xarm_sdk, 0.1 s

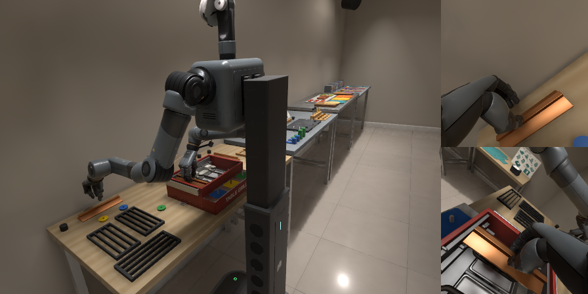R 290 10 113, -1 -9 -100, 2 100 -9, 7, tips 16 38 124, 25 61 125, 6 62 124, -14 43 56. L 621 325 76, 10 0 -100, -99 3 -10, 25, tips 16 -26 123, 25 -68 125, 6 -68 124, -13 -40 67. Base. Camera -480 817 656, 55 -76 -33, -82 -57 -6
right.set_servo_cartesian([289.9, 10.2, 112.7, -174.8, -0.6, 178.8])
right.set_gripper_position(60)
right.move_thumb(16.3, 38.1, 123.6)
right.move_index(24.8, 61.1, 124.9)
right.move_middle(5.6, 61.6, 124.4)
right.move_ring(-13.5, 42.5, 56.2)
left.set_servo_cartesian([621.1, 325.0, 75.6, -174.4, 0.0, -91.6])
left.set_gripper_position(222)
left.move_thumb(16.4, -26.1, 123.1)
left.move_index(25.4, -67.9, 124.7)
left.move_middle(5.6, -67.5, 124.4)
left.move_ring(-13.1, -40.1, 66.8)
base.move(0.0, 0.0, 0.0)

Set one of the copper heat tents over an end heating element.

right.set_servo_cartesian([290.4, 12.2, 110.6, -178.5, -0.5, 178.8])
right.set_gripper_position(0)
right.move_thumb(19.3, 58.6, 115.1)
right.move_index(23.8, 50.0, 121.1)
right.move_middle(5.6, 52.5, 120.5)
right.move_ring(-13.4, 42.6, 56.1)
left.set_servo_cartesian([620.9, 324.7, 75.8, -174.5, 0.0, -91.7])
left.set_gripper_position(220)
left.move_thumb(16.4, -25.9, 123.1)
left.move_index(25.9, -67.7, 124.0)
left.move_middle(5.6, -67.1, 124.5)
left.move_ring(-13.1, -40.1, 66.9)
